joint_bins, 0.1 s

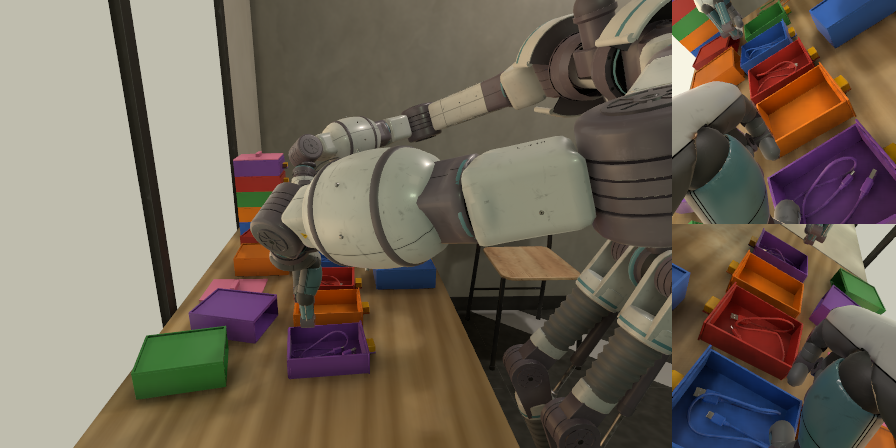R joints 80 51 -71 89 102 -62 -57, 701 -208 95, -1 0 -100, 10 100 0, 24, tips 24 27 133, 25 89 135, 9 54 93. L joints 93 57 -90 94 112 -53 -61, 670 237 98, 0 0 -100, -8 100 0, 28, tips 24 -24 134, 24 -92 136, 9 -54 93. Torso joints 499. Base. Camera 591 971 509, 3 -95 -31, -100 -2 -3

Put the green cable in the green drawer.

128 128 128 128 128 128 128 53 128 128 128 128 128 128 128 128 128 128 128 128 128 128 128 128 61 128 128 128 128 128 128 128 128 128 128 128 123 128
